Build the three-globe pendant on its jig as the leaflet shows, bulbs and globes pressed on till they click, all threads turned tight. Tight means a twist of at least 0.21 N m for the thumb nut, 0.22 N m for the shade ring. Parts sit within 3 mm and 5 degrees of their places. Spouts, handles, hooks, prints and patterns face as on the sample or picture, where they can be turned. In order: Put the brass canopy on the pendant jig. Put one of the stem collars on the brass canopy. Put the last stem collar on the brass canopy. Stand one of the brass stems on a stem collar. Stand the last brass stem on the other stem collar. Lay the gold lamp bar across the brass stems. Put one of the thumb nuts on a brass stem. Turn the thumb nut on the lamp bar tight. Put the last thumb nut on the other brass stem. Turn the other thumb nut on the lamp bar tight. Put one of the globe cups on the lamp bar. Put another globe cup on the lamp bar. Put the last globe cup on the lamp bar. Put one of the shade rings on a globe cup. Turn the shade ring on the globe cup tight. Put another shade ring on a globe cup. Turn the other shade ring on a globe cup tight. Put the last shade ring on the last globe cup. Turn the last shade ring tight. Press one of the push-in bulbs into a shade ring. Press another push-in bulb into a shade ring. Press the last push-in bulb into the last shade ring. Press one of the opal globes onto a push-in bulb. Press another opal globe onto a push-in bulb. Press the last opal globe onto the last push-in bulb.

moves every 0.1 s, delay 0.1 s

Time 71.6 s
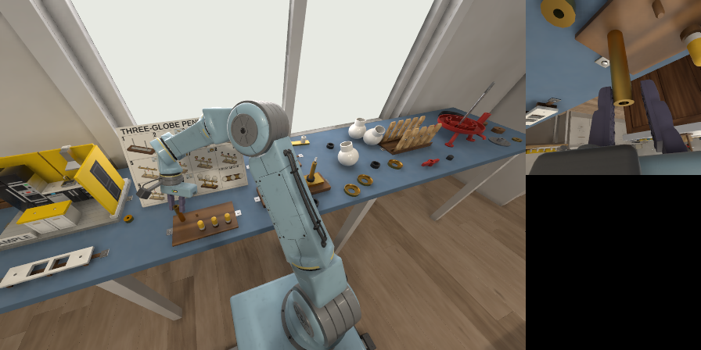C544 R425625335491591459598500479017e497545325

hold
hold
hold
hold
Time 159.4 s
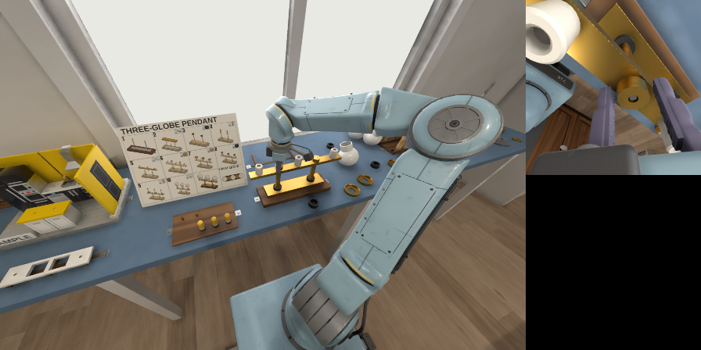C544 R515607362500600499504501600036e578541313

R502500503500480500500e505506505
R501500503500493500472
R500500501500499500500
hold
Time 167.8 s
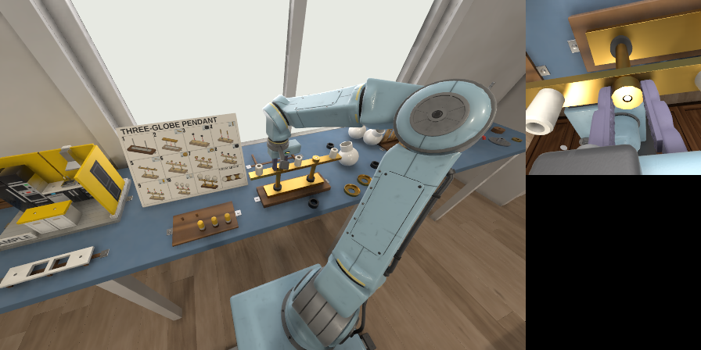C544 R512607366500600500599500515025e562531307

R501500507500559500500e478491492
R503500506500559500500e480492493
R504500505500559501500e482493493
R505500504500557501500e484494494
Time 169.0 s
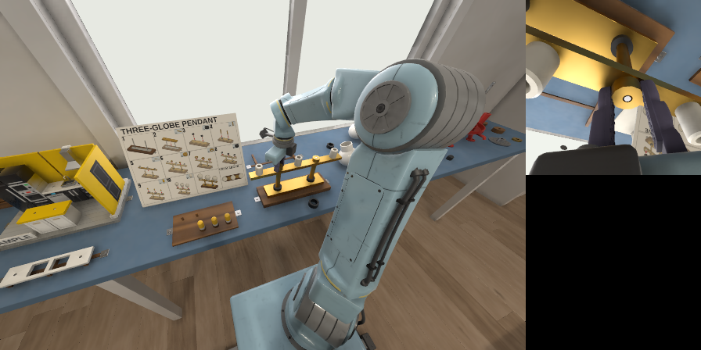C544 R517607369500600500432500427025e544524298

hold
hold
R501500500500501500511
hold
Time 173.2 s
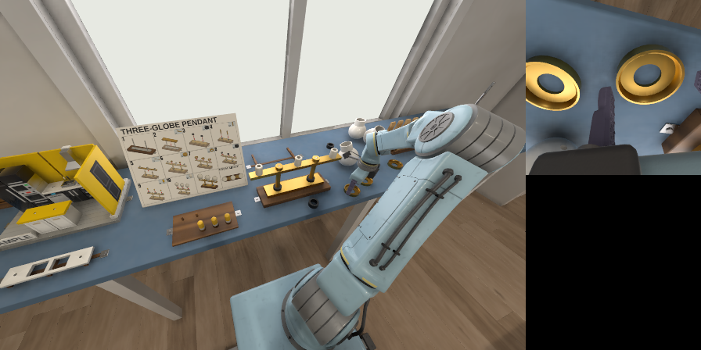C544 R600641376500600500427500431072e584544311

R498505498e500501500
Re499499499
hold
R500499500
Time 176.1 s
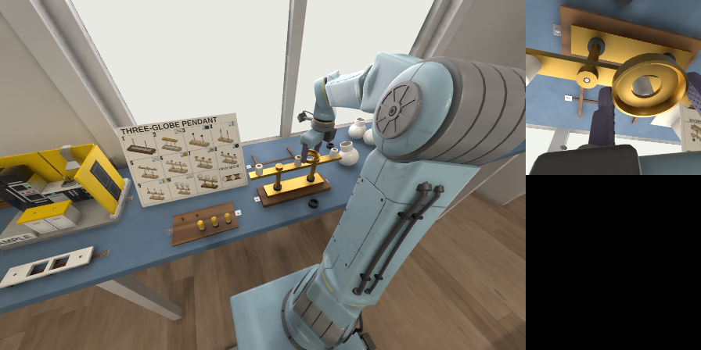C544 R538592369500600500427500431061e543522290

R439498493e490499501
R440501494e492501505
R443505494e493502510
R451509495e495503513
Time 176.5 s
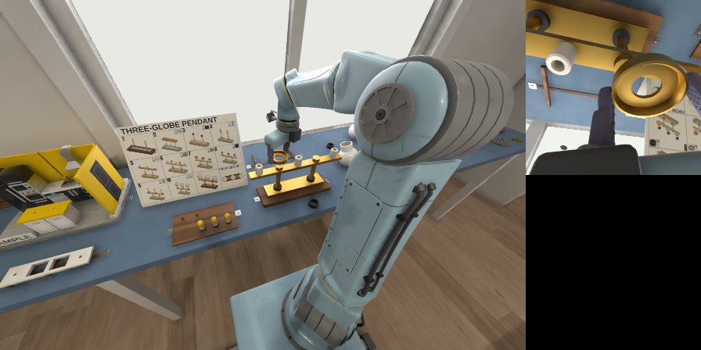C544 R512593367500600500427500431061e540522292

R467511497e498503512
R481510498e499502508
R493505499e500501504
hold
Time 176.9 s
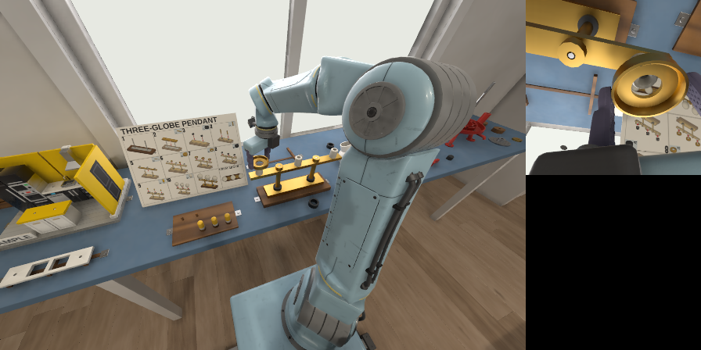C544 R502597365500600500427500431061e539523296

R500500501
R500500500
hold
R500501500
R500504501
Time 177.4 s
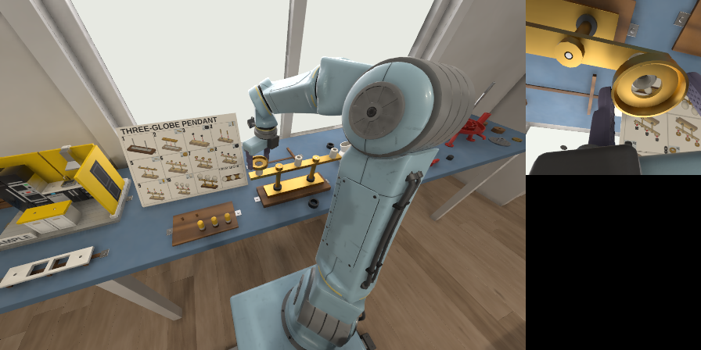C544 R502597366500600500427500431061e539523296

R500507501501500500500
R500510500
R500512500
R500515500
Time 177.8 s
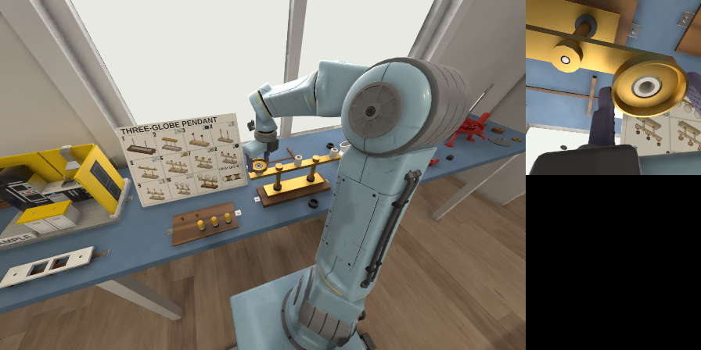C544 R502601366500600501427501431061e539524298

R500515500
R500514500
R500510500
hold
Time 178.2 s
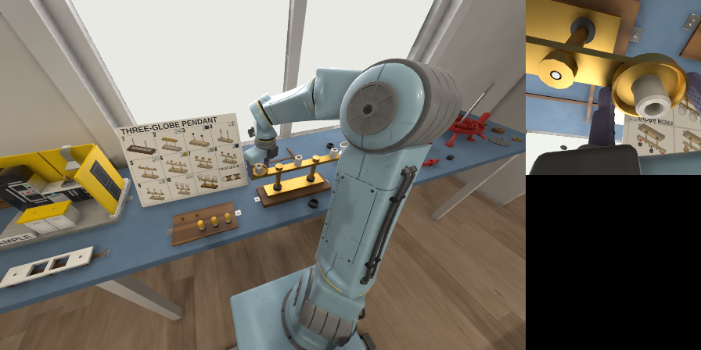C544 R502607366500600501427500431061e540524300

hold
hold
R500500500500500500510
hold
hold
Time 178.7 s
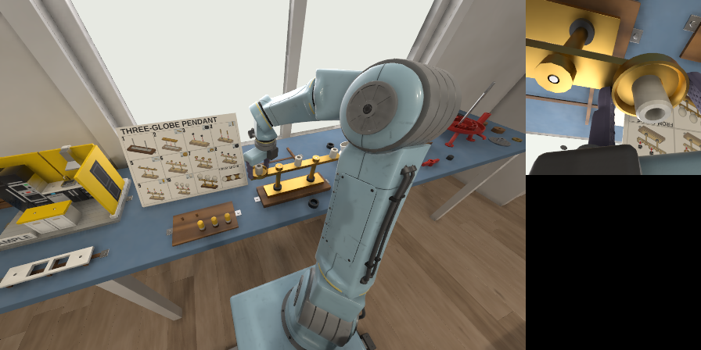C544 R502607366500600501427500431072e540524300

hold
R500500501
R502500501
R503500502
hold
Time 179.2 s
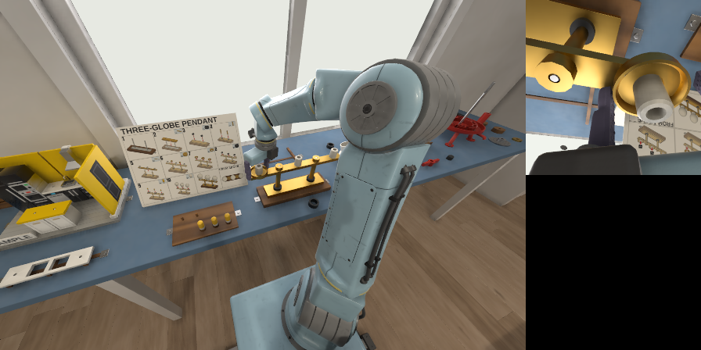C544 R503607366500600501427500431071e540525300

hold
hold
R502493500500498500500
R507485500500496500500
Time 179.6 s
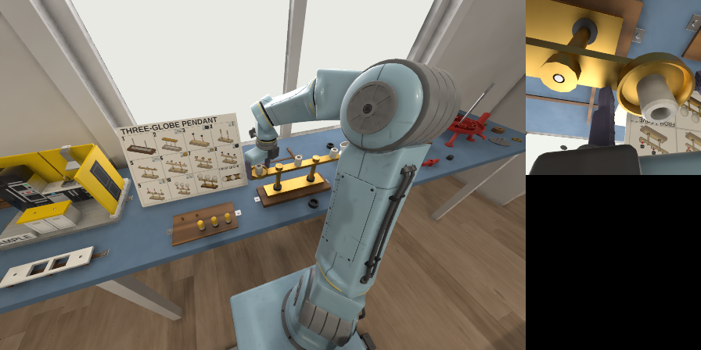C544 R503607366500600501427500431071e540524300

R522478499500491500500
R538475500500485500500
R551477502500480500500e507495479
R556484503500477500500e509497485
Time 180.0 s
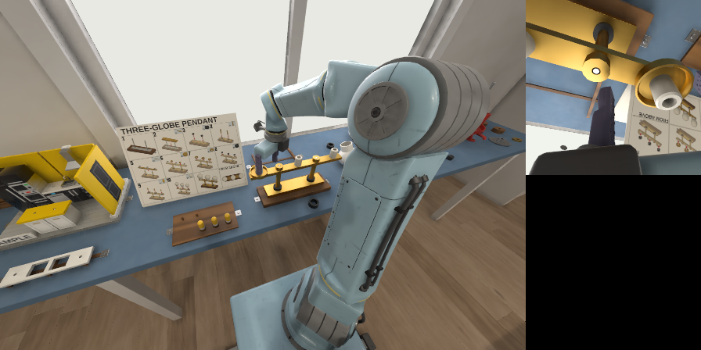C544 R515597366499600501441500420071e541522291

R562491505500474499500e512499491
R563495506500471499500
R563501508500469499500
R564506509500469499500
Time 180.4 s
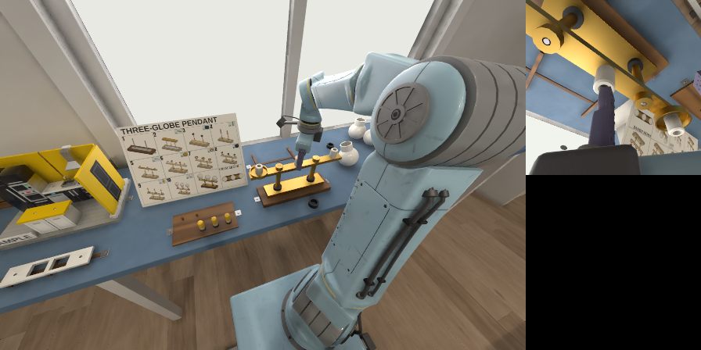C544 R541593368499600501477501403071e548522289

R562512511500468499500e536510512
R561516513500467500500
R559521514500468500500
R557525515500469499500
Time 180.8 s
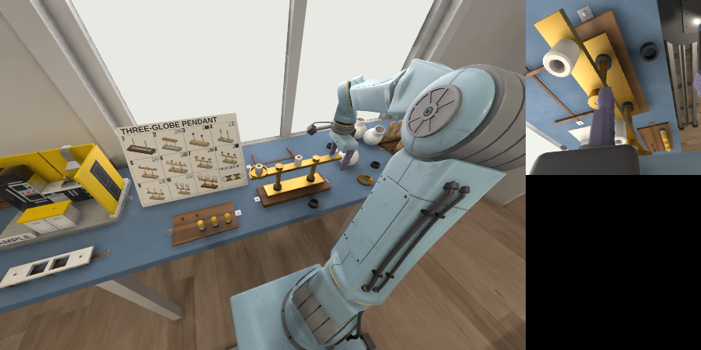C544 R568598373499600500525501403071e564528295

R554530517500470499500e546525520
R551534519500471499500e546529521
R546539520500473499500e543532522
R541543521500475499500
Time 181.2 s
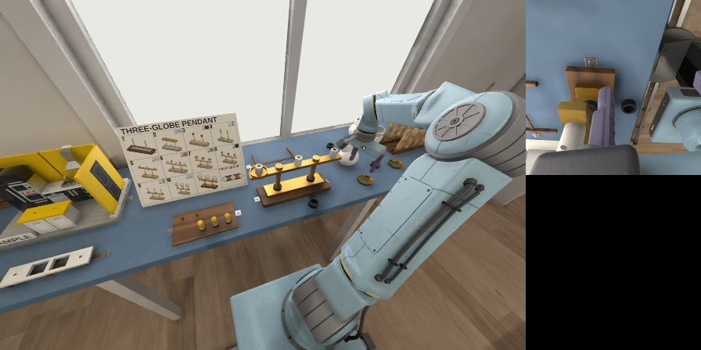C544 R591612380499600500565500424071e584540304

R535545521501478500500
R528544519501483500500
R517534514500490499500
R508523509500496499500
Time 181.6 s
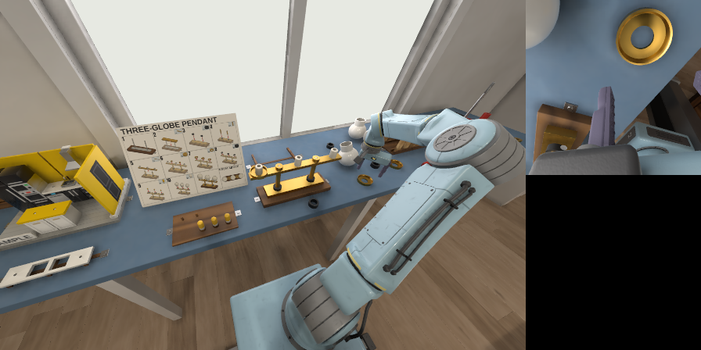C544 R605631388499600499584500446071e595553313

R502511504
R500505501
hold
hold
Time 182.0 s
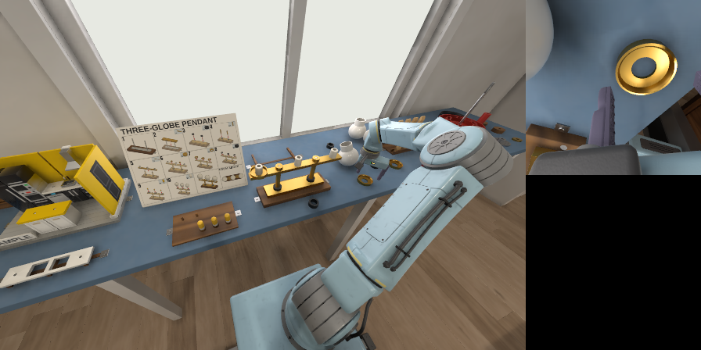C544 R607635389500600500585500448071e596555314

hold
R500503500
R500508500
R500514500e507508502
R500518500
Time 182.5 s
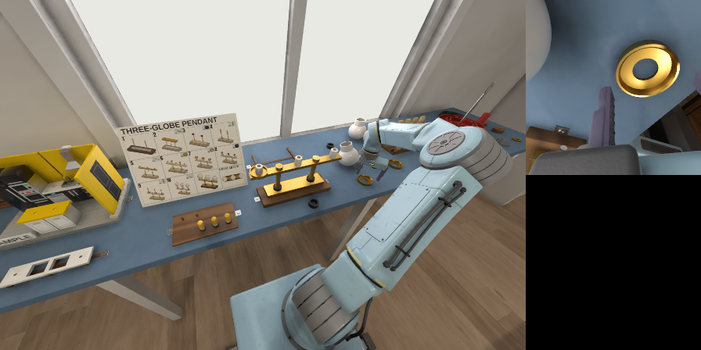C544 R607637389500600500585500448071e597556315

R501515500
R500510500
R501505499
R502501498
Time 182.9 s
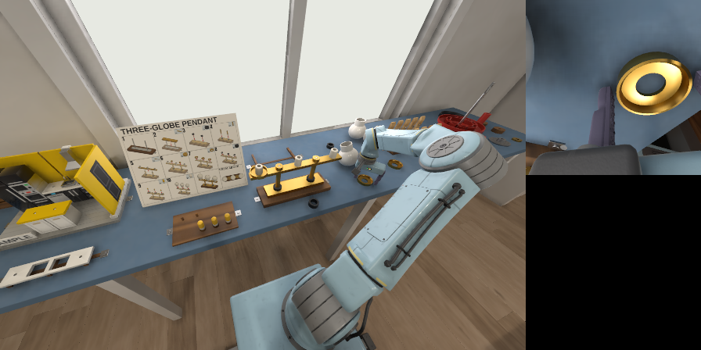C544 R607643389500600500585500448071e599559315

hold
R501500500
R501500500500500500472
hold
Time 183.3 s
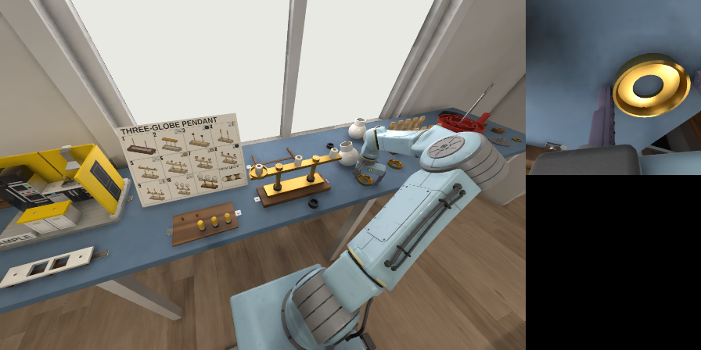C544 R607643389500600500585500448071e599559315

hold
hold
hold
hold
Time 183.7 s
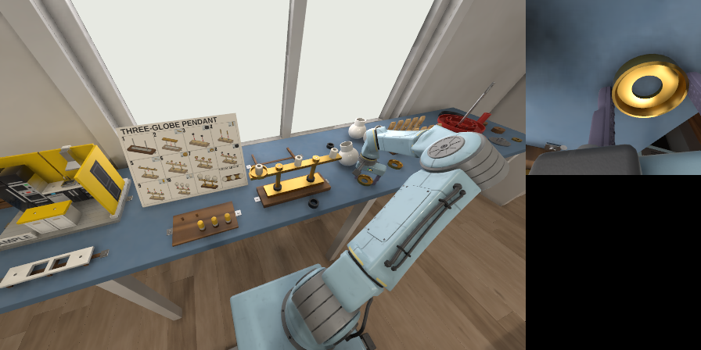C544 R608643389500600500585500447062e599559315

hold
hold
R500493500
R499484500
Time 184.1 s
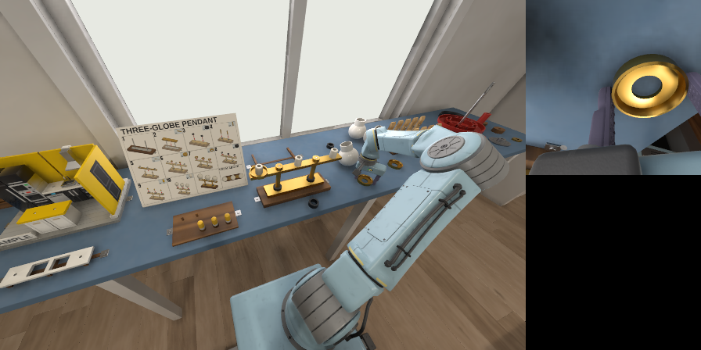C544 R607642389500600500585500447061e598558315

R497470500
R493458499
R484449498e482477489
R475447497e478475488
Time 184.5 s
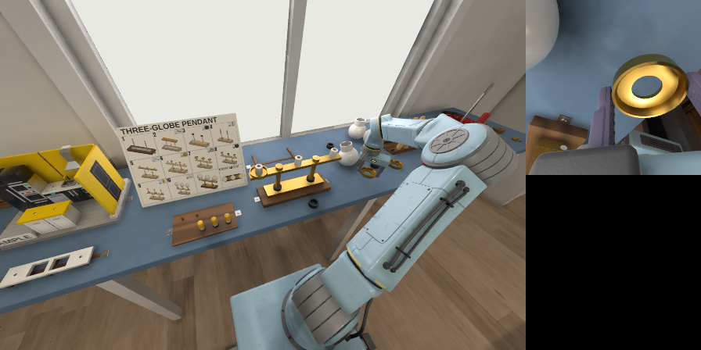C544 R604625388500600500585500447061e592550311

R468451495500504500500e474474489
R462453495500510500500e471475490
R458457494499517500500
R455461494499522500500
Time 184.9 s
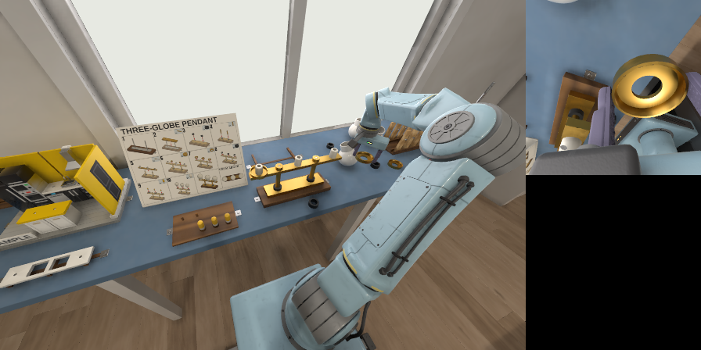C544 R588604386500600500576500435061e580539307

R451465494500526500500
R449470494500528501500
R446476493500529501500e469485492
R443482493500530500500e470487492
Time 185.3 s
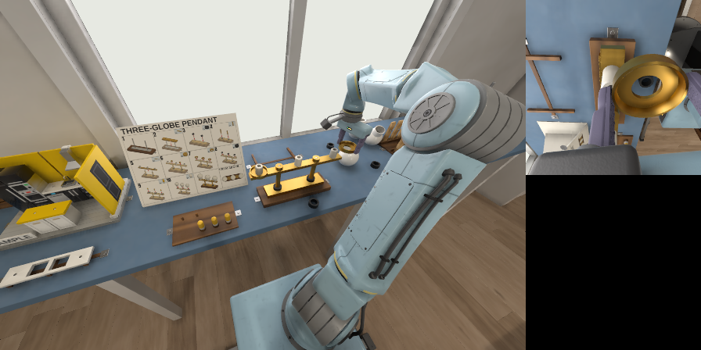C544 R566591384500600500543500410061e564530303

R442492492500528500500e472489494
R442501493500526500500
R447511493500522501500
R456517494500517501500
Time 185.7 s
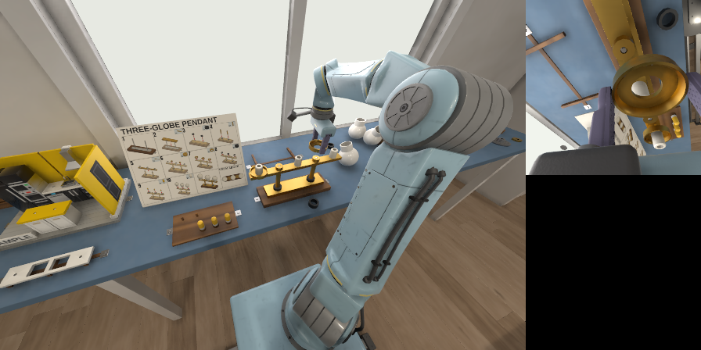C544 R541591381500600500506500400061e553527301

R471517496500510500500
R485513498
R495508500
hold
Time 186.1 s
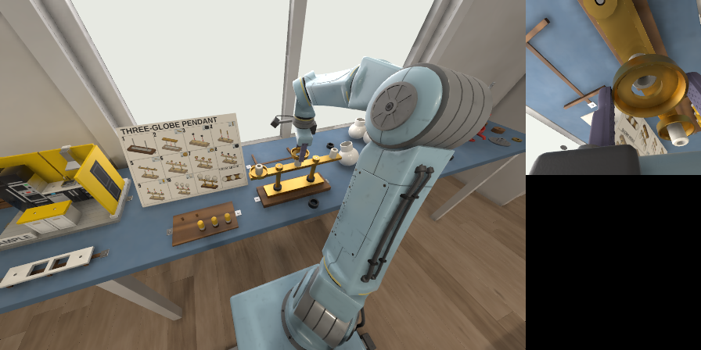C544 R533597380500600500497500400061e550526302

hold
hold
R500503500500500501500
R500506499
R500509499
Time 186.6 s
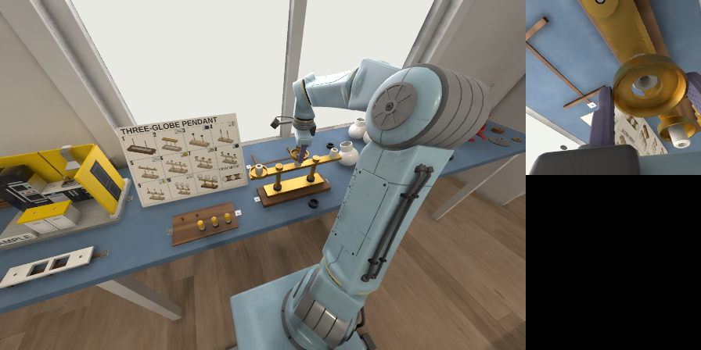C544 R533598380499600500497500400061e551527303

R500511500
R500513500
R500515500e507504506
R500514500e507504506
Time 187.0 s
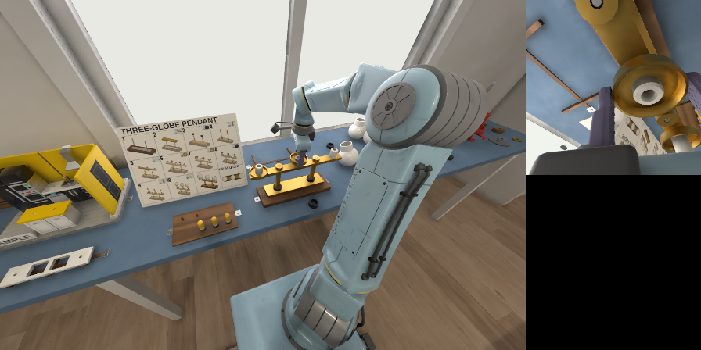C544 R533604380500600500497500400061e552528304

R501512500
R500507500
R500502500
hold
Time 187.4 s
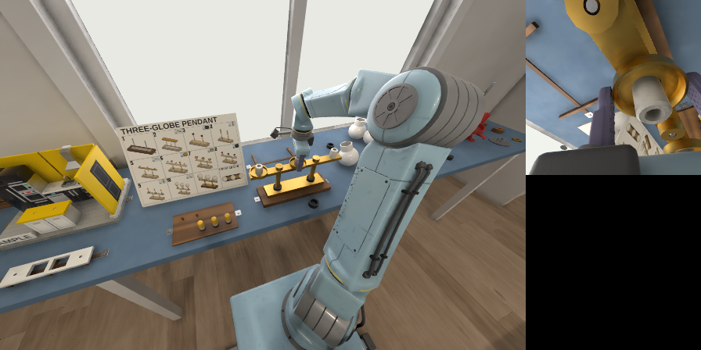C544 R533607380499600500497500400061e553528305

hold
R500500500500500500510
hold
hold
hold
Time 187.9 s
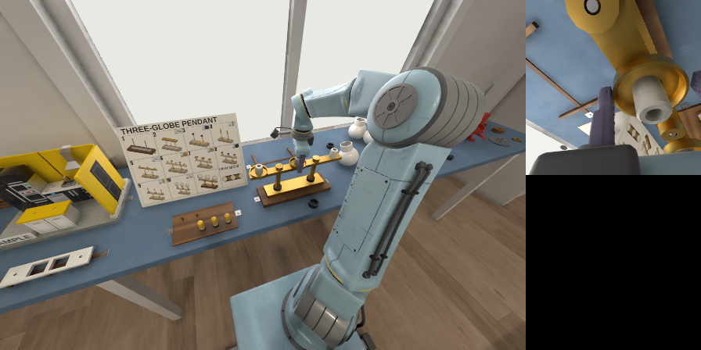C544 R533607380500600500497500400072e553528305

R500500501
R500500503
R500500503
R500500502
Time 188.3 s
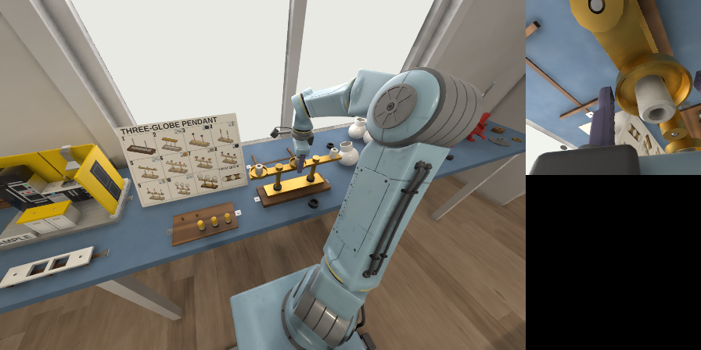C544 R533607380499600500497500400072e553529306

hold
hold
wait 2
R500494500
R500487500
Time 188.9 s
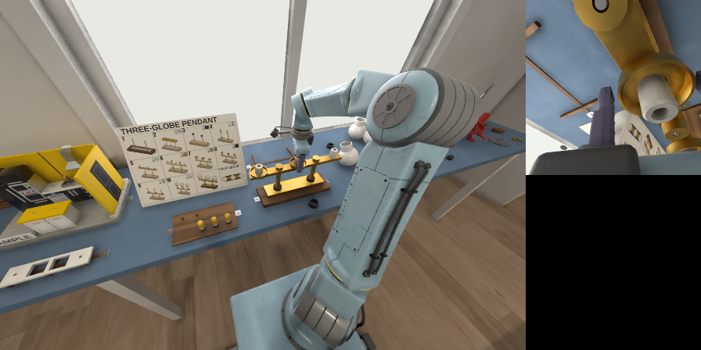C544 R533606381499600500497500400072e553529306

R500477500
R500470500
R500474499
R500483500
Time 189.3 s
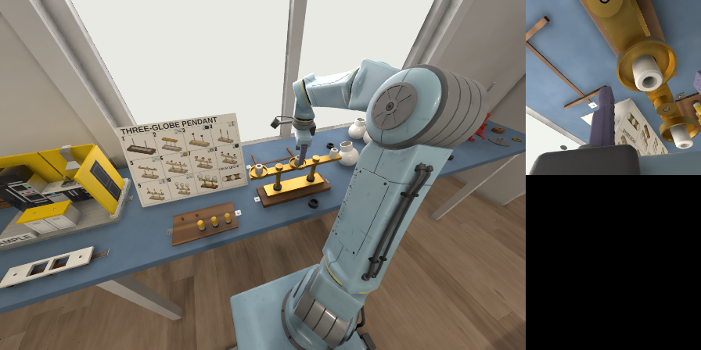C544 R533595380499600500497500400072e551527303

R501492500
R500498500
hold
hold
R500500500
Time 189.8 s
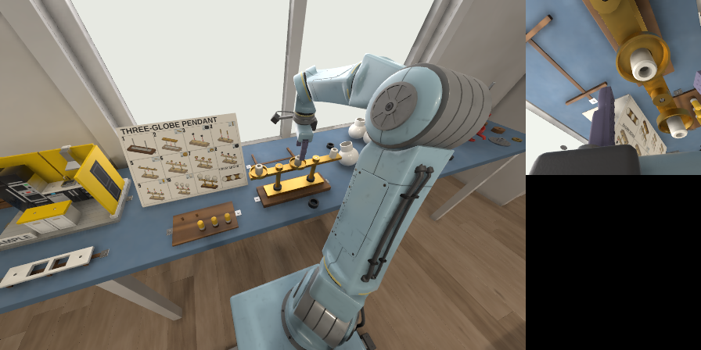C544 R533593380499600500497500400072e550526302

B500495500
B500485500
B500472500
B500460500
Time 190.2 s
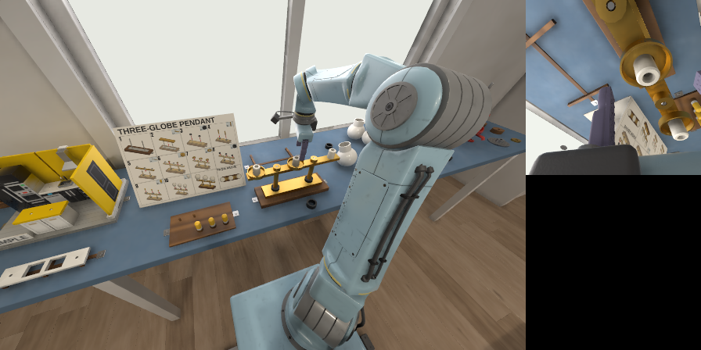C544 R533593380500600500497500400072e551526302

B500450500
B500443500
B500440500
B500439500
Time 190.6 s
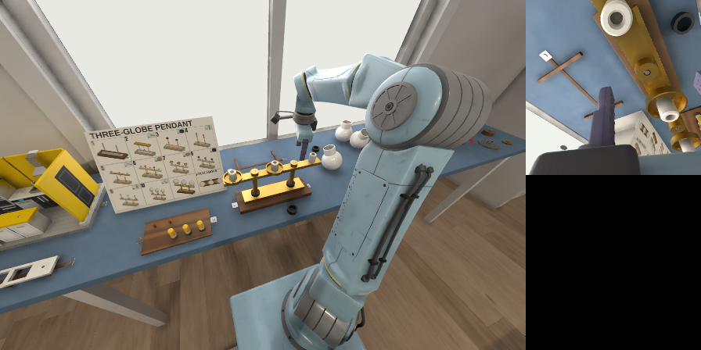C544 R533593380499600500497500400072e550526302

B500441500
B500446500
B500453500
B500463500
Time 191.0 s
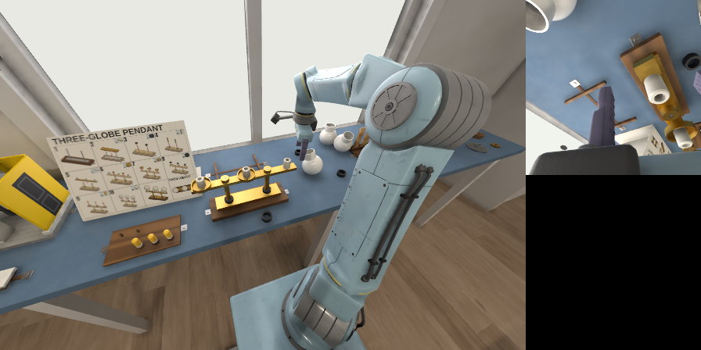C544 R533593380499600500497500400072e550526302

B500474500
B500488500
hold
hold
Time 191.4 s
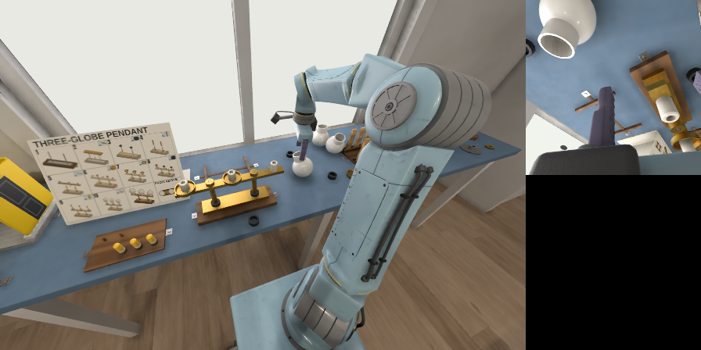C544 R533593380499600500497500400072e550526302

hold
hold
hold
R503498501500499500500
